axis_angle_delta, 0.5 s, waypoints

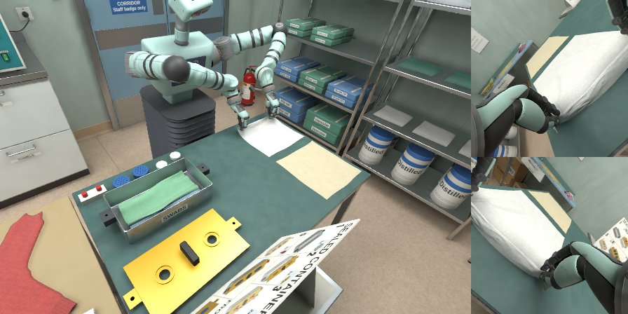R 473 61 871, 1 0 -100, 100 -1 1, 0, tips 13 35 103, 19 45 105, 4 44 104. L 477 255 870, 1 0 -100, -100 1 -1, 0, tips 12 -32 104, 20 -42 105, 4 -45 104. Base. Camera 1172 -620 1517, -56 52 -65, 64 76 6

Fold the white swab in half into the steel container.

right position: 0.3 -0.1 2.2; thumb: 0.2 1.1 -0.4; index: -0.2 -0.9 -0.4; middle: 0.0 -0.3 -0.2
left position: 0.2 0.0 2.2; rotation: 0.91 0.41 0.07 0.7; thumb: 0.2 -1.5 -0.6; index: -0.4 1.1 -0.5; middle: 0.0 0.5 -0.2
base: 0.0 0.0 0.0
